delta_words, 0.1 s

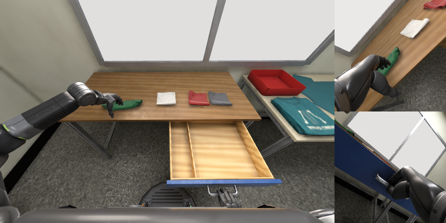R 259 687 53, 1 67 74, -2 -74 67, 1, tips 15 42 123, 20 57 126, 4 58 125, -13 60 122, -28 56 109. L -290 475 429, 0 100 0, -21 0 -98, 83, tips 15 2 125, 21 -96 126, 4 -95 125, -12 -96 122, -28 -97 106. Base. Head 0 49. Camera 1446, 0 75 66, 100 0 0

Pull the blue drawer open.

R left 2 up 1 near 7 tipleft 1 close 1t504530483i500481492m501492496r501495498l501497499 L right 0 tipaway 0 open 1t500500500i500500500m500500500r500500500l500500500 B500500500
